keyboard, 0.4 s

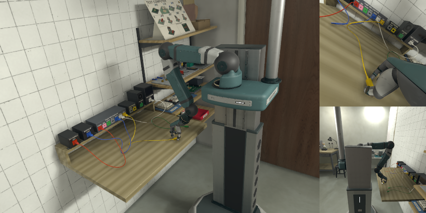R 18 774 1243, -9 99 -12, -66 4 75, 13, tips 15 27 124, 15 67 125, 6 43 74. Base. Camera 1589, -4 40 91, 99 11 0

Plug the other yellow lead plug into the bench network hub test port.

> x10 thumb 0 3 0 index 0 -2 0
